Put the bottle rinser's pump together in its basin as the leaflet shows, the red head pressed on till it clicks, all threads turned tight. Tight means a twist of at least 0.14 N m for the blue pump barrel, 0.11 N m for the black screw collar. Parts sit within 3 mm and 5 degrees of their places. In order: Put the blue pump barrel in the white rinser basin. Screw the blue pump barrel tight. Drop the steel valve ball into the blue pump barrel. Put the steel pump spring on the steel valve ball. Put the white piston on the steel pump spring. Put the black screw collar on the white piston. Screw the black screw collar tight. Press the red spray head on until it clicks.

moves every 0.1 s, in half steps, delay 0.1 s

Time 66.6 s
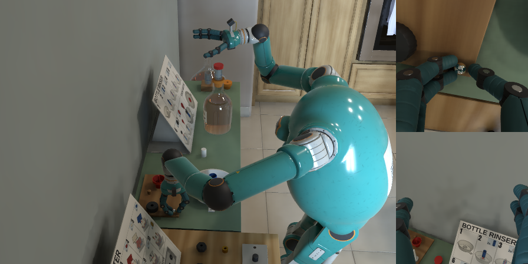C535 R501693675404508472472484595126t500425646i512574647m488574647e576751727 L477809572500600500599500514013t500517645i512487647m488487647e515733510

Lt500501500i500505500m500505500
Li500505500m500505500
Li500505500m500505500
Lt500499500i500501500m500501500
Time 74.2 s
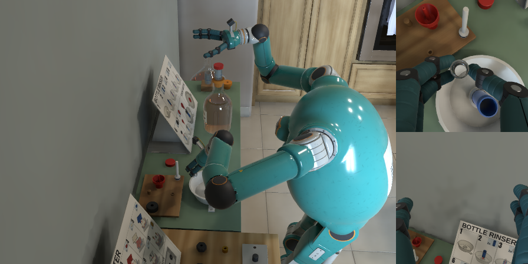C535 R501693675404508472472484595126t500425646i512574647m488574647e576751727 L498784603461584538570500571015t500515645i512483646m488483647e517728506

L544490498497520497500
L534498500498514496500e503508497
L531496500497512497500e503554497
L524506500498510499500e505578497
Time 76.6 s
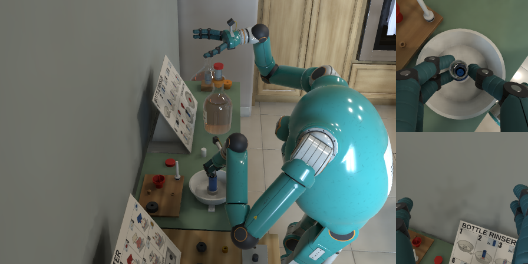C535 R501693675404508472472484595126t500425646i512574647m488574647e576751727 L513786602469584545585503553015t500515645i512483646m488483646e537785519

hold
hold
hold
hold
L500496500e493490496
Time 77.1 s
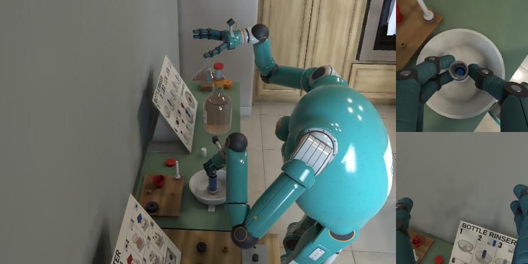C535 R501693675404508472472484595126t500425646i512574647m488574647e576751727 L513786602470584544585503553015t500515645i512483646m488483646e537786521

L500492500e487484494
L500492500e492492501
L500492500e497502510
L500494500t500493498i500508497m500507498e501508514
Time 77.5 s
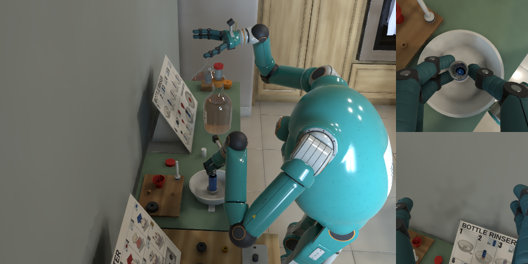C535 R501693675404508472472484595126t500425646i512574647m488574647e576751727 L513784602470584544585503553015t500515645i512483646m488483646e535784520

L500496500e504508514
Le503504508
hold
hold
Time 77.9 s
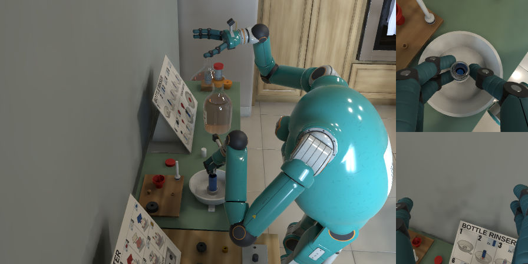C535 R501693675404508473472484595126t500425646i512574647m488574647e576751727 L513783602470584545585503553015t500516646i512484646m488484646e536786523

hold
L500500500497500500500t500491496i500506498m500506498
L500500500491500498500e477480502
L497500500487500494500e462462499
L496500502484500491500e456454502
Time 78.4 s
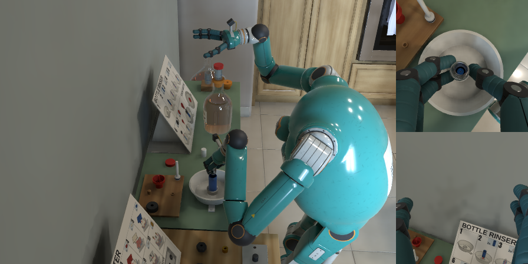C535 R501693675404508472472484595126t500425646i512574647m488574647e576751727 L513784602470586542585504553014t500515645i512484646m488484646e534784523

L497504500485500493500e461456503
L500506500490500497500e477470496
L501510498
L500510500e499490486
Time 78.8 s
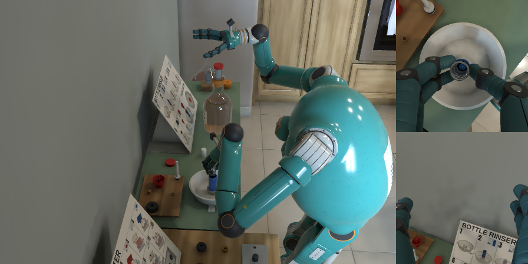C535 R501693675404508473472484595126t500425646i512574647m488574647e576751727 L513785602474591533585505552014t500515645i512484646m488484646e526775523

L500512500e496488483
L500508500e496488486
L500508500e499490486
L500508500e499490489
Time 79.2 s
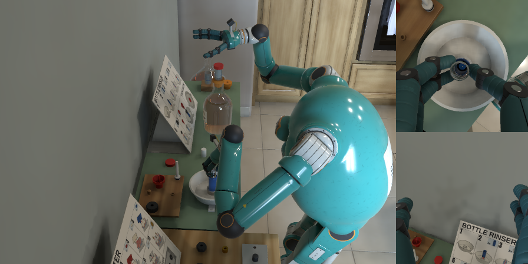C535 R501693675404508472472484595126t500425646i512574647m488574647e576751727 L513787602474591533585505552014t500515645i512484646m488484646e526773520

hold
hold
hold
Lt500495499i500503499m500503499e498494496
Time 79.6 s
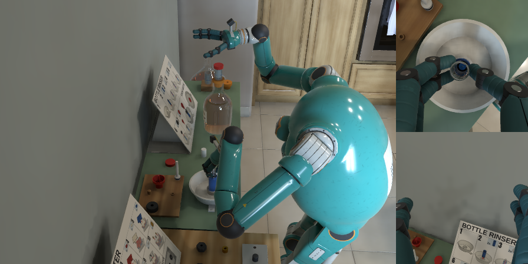C535 R501693675404508472472484595126t500425646i512574647m488574647e576751727 L513788602474591533585505552014t500515645i512484646m488484646e525772519

L501500498501500498500t500499500i500501500m500501500e494486492
Lt500501500i500499500m500499500e492482491
L501496498500500500500t500502500i500497500m500497500e491480492
L503482497499500502500t500504500i500496500m500496500e484466491
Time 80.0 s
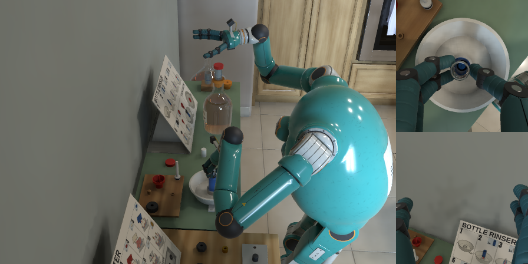C535 R501693675404508472472484595126t500425646i512574647m488574647e576751727 L513788602475591533585505552017t500517646i512483646m488483647e524769517

L504468495498500506500t500507499i500494500m500494500e474448494
L496444505489504522500i500496500m500496500e448416518
L484430518481506541500t500504500e440428564
L466444540477500551500e441440597
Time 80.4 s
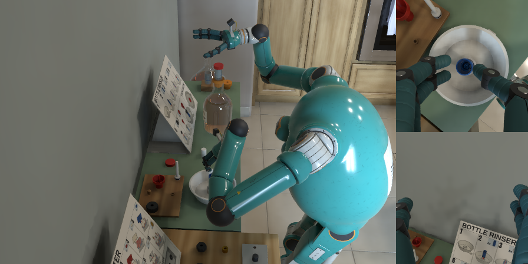C535 R501693675404508473472484595126t500425646i512574647m488574647e576751727 L512778602464589528584519550029t500523645i512478646m488477647e517757518

L452468556482486555500e446430606
L449492554500468550500e459436597
L453510546516456543500e474448586
L460526537534448537500e485456579
